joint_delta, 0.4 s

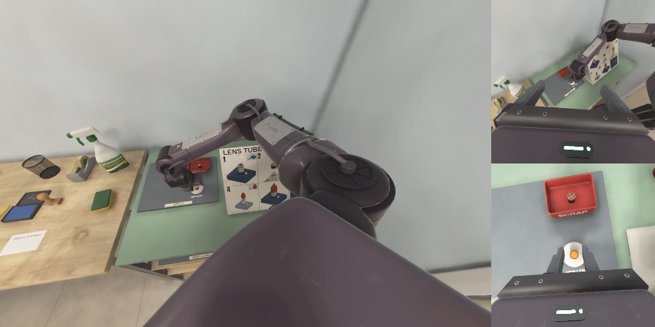R joints 77 31 -105 83 -71 -36 8, 552 -226 59, 32 -33 -89, -71 -71 1, 34. L joints 107 58 -67 99 -70 43 -109, 488 109 563, 12 -81 -57, -99 -9 -7, 110. Torso joints 840. Base. Head -50 51. Camera 106 -58 706, 40 -49 -77, -77 -64 0

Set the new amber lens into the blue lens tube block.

R497499499498504499498500 B500500500
